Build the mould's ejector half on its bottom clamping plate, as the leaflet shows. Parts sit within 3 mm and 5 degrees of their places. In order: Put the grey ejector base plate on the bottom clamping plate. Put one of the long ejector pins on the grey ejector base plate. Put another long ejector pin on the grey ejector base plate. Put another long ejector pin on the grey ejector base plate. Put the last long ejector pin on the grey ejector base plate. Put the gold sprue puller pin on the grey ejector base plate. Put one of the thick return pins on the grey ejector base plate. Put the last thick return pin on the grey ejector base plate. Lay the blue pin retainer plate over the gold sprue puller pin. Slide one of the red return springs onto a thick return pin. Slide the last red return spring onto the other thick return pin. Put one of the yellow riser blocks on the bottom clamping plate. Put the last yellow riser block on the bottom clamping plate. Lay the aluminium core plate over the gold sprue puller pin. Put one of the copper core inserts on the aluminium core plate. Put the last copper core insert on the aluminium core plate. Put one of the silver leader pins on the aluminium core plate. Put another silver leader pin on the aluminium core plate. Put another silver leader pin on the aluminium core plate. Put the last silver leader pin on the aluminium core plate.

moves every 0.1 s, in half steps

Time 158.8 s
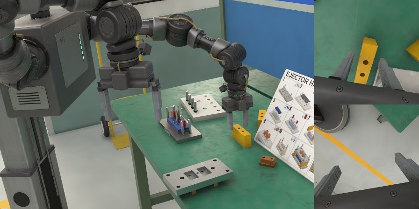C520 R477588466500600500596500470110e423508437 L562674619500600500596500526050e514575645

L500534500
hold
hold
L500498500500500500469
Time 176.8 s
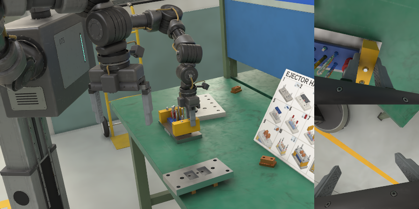C520 R472588463500600500594500466110e416508436 L517671635500600500530500405028e506570686

L498512499
hold
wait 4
L496492501
hold
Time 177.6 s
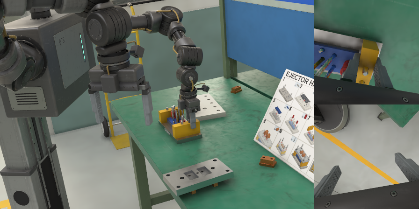C520 R472588463500600500594500466110e416508436 L517673635500600500530500405028e506571685

hold
hold
L498498500500500500510
L498498500500500500505
hold
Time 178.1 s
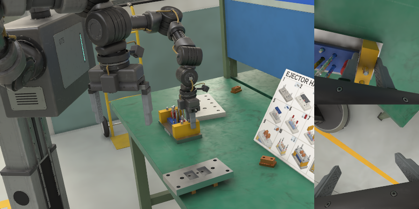C520 R472588463500600500594500466110e416508436 L517673635500600500530500405033e506571686

L498500500
L498486500
L500458500e502466501
L500434492500506500500
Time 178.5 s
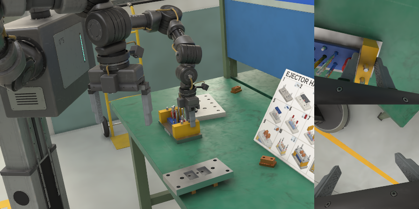C520 R472588463500600500594500466110e416508436 L517669635500600500530500405033e506569686

L497430480500516500500
L497448451500528500500
L497476418500538500500
L498502394500544502500
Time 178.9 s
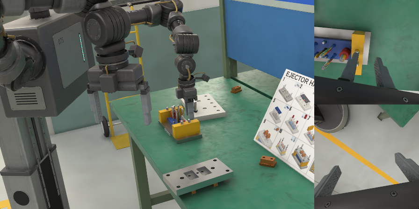C520 R471587463500600500594500466110e416508436 L516659627501600500514500401033e509562680

L497514382500552502500
L496516380500556500497e537510378
L495514382500558500500e529508378
L495514384500556500500e521508378
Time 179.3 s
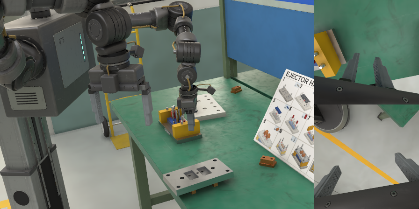C520 R472588462500600500594500466110e416508436 L516662604500600501478501403030e517564657

L495514382500556500500e513510378
L497514382500556498500e505510380
L497514382498556499500e498506379
L495516382498558500500e491508381
